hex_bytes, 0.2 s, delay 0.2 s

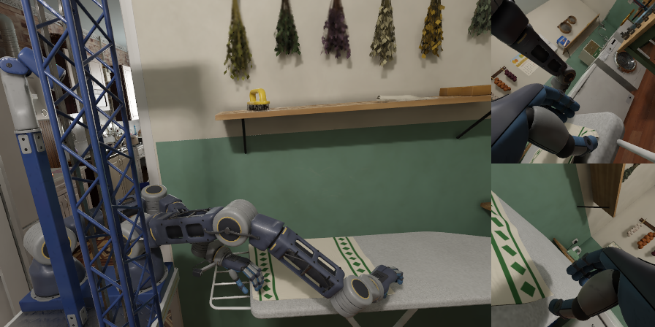R 370 551 656, 50 79 35, 64 -62 46, 40, tips 12 13 105, 17 66 105, 4 66 105, -10 66 102. L -22 552 682, 48 82 -33, -67 58 46, 41, tips 13 -12 104, 18 -66 105, 3 -66 106, -10 -66 102. Camera 1470, -2 24 97, 100 7 0

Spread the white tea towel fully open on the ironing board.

7ED8867048008008007F380080080080080080080080080080080080077E83F6FF8008008007FB800800800800800800800800800800800800
